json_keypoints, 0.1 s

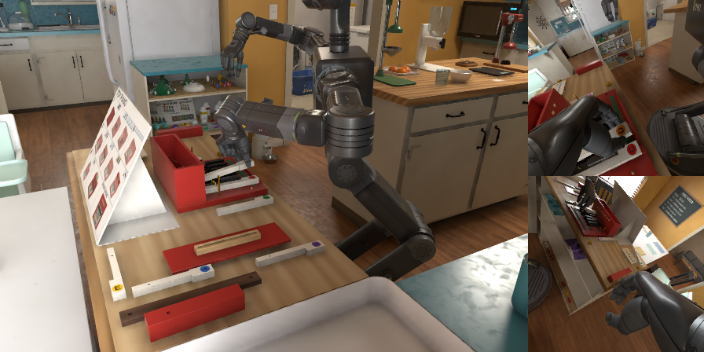R 396 -337 1074, 1 0 -100, 47 88 0, 22, tips 15 29 124, 23 66 126, 6 65 126, -10 40 66, -21 39 60. L 285 270 951, -27 -18 -95, -50 87 -2, 19, tips 16 -29 125, 21 -63 126, 5 -63 125, -10 -40 66, -21 -39 59. Base. Camera 153 1370 1416, 6 -90 -42, -100 -7 1
{"right": {"points": [395.7, -337.7, 1193.7, 386.6, -355.9, 1073.7, 406.2, -318.9, 1073.8], "thumb": [15.2, 28.7, 124.4], "index": [23.3, 65.7, 125.7], "middle": [6.0, 65.3, 125.5], "ring": [-9.6, 40.2, 65.8], "little": [-20.6, 39.0, 59.6]}, "left": {"points": [318.0, 291.1, 1064.4, 275.8, 286.5, 950.5, 295.2, 253.1, 951.3], "thumb": [15.9, -29.0, 125.2], "index": [21.3, -62.7, 126.1], "middle": [4.6, -62.7, 125.0], "ring": [-10.0, -40.3, 66.2], "little": [-21.0, -38.6, 59.4]}, "base": [0.0, 0.0, 0.000]}

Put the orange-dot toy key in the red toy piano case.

{"right": {"points": [395.8, -337.7, 1193.7, 386.5, -356.1, 1073.6, 406.3, -318.8, 1073.8], "thumb": [15.3, 28.2, 125.1], "ring": [-9.6, 40.2, 65.5], "little": [-21.1, 38.9, 60.0]}, "left": {"points": [314.4, 289.4, 1059.2, 278.6, 279.8, 944.4, 290.6, 259.2, 944.9], "thumb": [17.1, -48.6, 119.0], "index": [20.6, -52.5, 122.9], "middle": [4.5, -54.0, 121.5], "ring": [-10.2, -40.7, 66.0], "little": [-20.7, -38.6, 59.3]}, "base": [0.0, 0.2, 0.000]}
